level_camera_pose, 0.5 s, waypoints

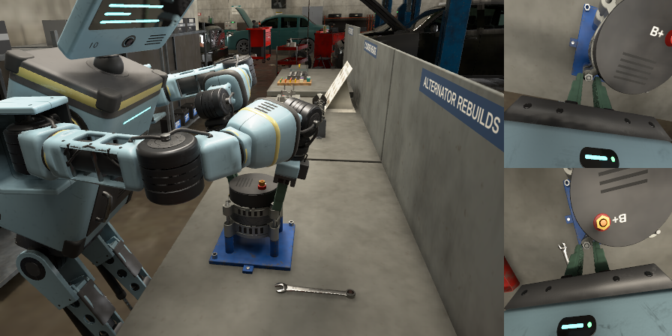R 52 398 754, -21 98 4, 15 -1 99, 19. L -57 398 886, 20 98 -3, -14 0 -99, 19. Base. Camera 1397, -1 38 92, 100 2 0
R513599439479598504515499599019 L486599472520598497486500401019 B500500500

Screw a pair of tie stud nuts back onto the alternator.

R513599438481598508540500592000 L486599472519598492461500408000
